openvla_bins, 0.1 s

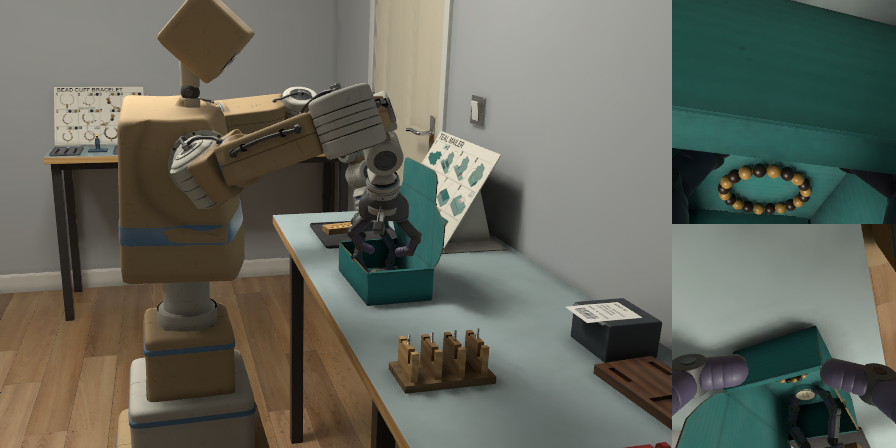R 95 59 1362, 6 79 61, -98 -8 20, 40, tips 0 -28 130, 0 28 131. L 102 112 1688, 16 99 -3, 86 -12 49, 39, tips 0 29 146, 0 -27 146. Base. Camera 589, 2 -96 -27

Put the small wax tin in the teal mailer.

128 128 128 128 128 128 81 128 128 128 128 128 128 128 128 128 128 128 128 92 128 132 128 128 124 128 128 128 128
